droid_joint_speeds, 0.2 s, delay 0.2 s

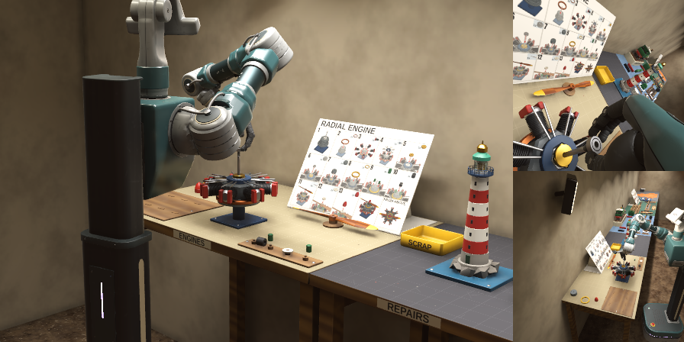R joints 121 -2 -115 87 -70 112 -34, 472 22 1021, -14 -16 -98, 27 -95 12, 17, tips 14 30 124, 24 62 125, 6 63 125, -10 43 56, -22 42 51. Torso joints 638. Base. Camera -1358 -1100 1433, 84 49 -22, 50 -86 0

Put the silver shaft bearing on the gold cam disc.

[-0.03, 0.00, -0.02, 0.02, -0.01, -0.03, 0.03, 0.98, 0.000, 0.000, 0.000, 0.000, 0.000, 0.000, 0.000, 0.000, 0.000, 0.000, 0.000, 0.000, 0.000, 0.000, 0.000, 0.000, 0.000, 0.000, 0.00]
